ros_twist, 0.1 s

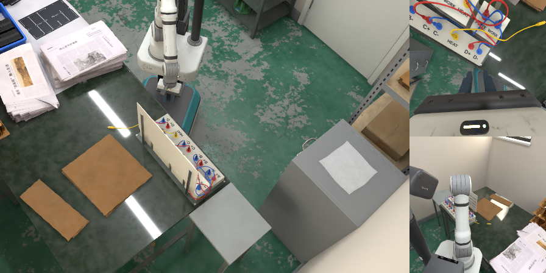R 406 141 191, 13 1 -99, 2 -100 0, 25. Base. Camera 1522 448 1888, -50 -4 -87, -26 96 10

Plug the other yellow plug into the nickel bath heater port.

twist: {linear: {x: -0.094, y: -0.121, z: 0.054}, angular: {x: -0.12, y: 0.73, z: 0.80}}
gripper: {position: 0.025}
cmd_vel: {linear: {x: 0.000, y: 0.000}, angular: {z: 0.00}}
